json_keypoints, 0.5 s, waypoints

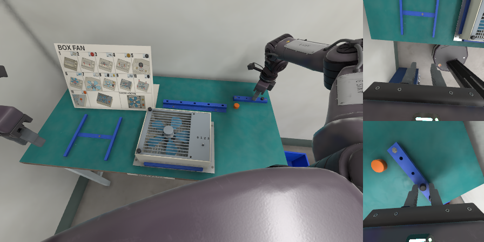R 510 -564 35, 0 0 -100, 59 -81 0, 25. L 397 282 297, 0 0 -100, -42 -91 -1, 33. Base. Camera 122 -23 650, 50 -17 -85, -32 -95 0
{"right": {"points": [510.7, -563.9, 154.8, 497.2, -545.9, 34.8, 523.7, -582.5, 34.8]}, "left": {"points": [396.9, 281.6, 417.0, 386.3, 258.0, 296.8, 408.6, 306.4, 297.2]}, "base": [0.0, 0.0, 0.000]}

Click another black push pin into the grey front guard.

{"right": {"points": [510.6, -563.5, 149.1, 504.7, -555.6, 29.1, 516.5, -572.0, 29.1]}, "left": {"points": [396.6, 281.5, 417.1, 386.0, 257.9, 297.0, 408.3, 306.2, 297.3]}, "base": [-0.1, 0.2, 0.000]}
